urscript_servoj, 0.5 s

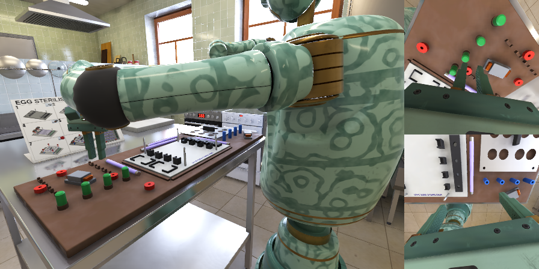R joints 145 54 -126 119 -95 100 -156, 396 -260 241, 0 0 -100, 0 -100 0, 110. L joints 89 37 -76 75 122 -121 3, 575 264 128, 0 0 -100, 96 27 0, 20. Torso joints 338. Base. Camera 77 629 323, 40 -88 -26, -91 -41 -3
servoj([2.5355, 0.9472, -2.1929, 2.0839, -1.6564, 1.7446, -2.7210]) # right
rq_move(0) # right
servoj([1.5547, 0.6513, -1.3233, 1.3094, 2.1378, -2.1049, 0.0596]) # left
rq_move(209) # left
set_torso([0.338])
set_base([0.000, 0.000, 0.0000])

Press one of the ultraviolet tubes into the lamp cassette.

servoj([2.5372, 0.9504, -2.1935, 2.0863, -1.6572, 1.7453, -2.7216]) # right
servoj([1.5557, 0.6509, -1.3243, 1.3111, 2.1387, -2.1060, 0.0622]) # left
set_base([0.016, -0.004, -0.2415])
